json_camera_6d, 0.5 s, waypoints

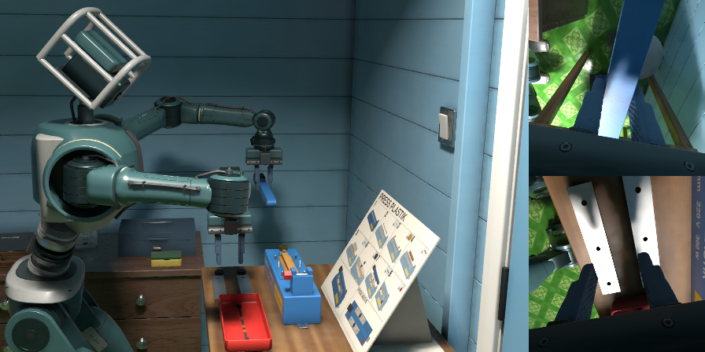R -88 212 1833, -1 98 21, 99 -2 12, 44. L -3 33 2245, -1 98 20, 99 -1 12, 25. Base. Camera 1477, 2 -98 -21
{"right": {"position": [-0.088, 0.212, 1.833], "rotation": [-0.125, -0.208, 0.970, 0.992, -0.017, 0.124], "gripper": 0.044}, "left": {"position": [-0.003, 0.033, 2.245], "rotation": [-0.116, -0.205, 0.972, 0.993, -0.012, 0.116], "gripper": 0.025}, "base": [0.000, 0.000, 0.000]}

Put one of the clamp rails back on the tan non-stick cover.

{"right": {"position": [-0.115, 0.251, 1.838], "rotation": [-0.125, -0.208, 0.970, 0.992, -0.012, 0.125], "gripper": 0.044}, "left": {"position": [-0.003, 0.032, 2.244], "rotation": [-0.116, -0.205, 0.972, 0.993, -0.012, 0.116], "gripper": 0.000}, "base": [0.000, 0.000, 0.000]}
